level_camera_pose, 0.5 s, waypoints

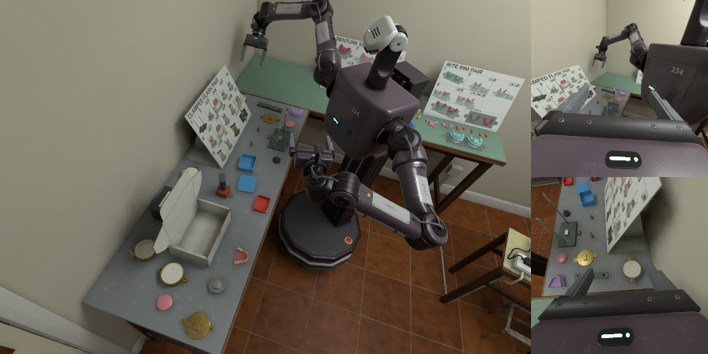R -5 808 1414, -20 74 -64, -95 1 31, 95. L 199 649 686, 0 7 100, 100 2 0, 110. Base. Camera 1039, 7 78 62, 100 -8 0
R499702604480574436405501531095 L550662421500507600600502500110 B500500500

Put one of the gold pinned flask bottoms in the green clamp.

R488745603479574436405500531095
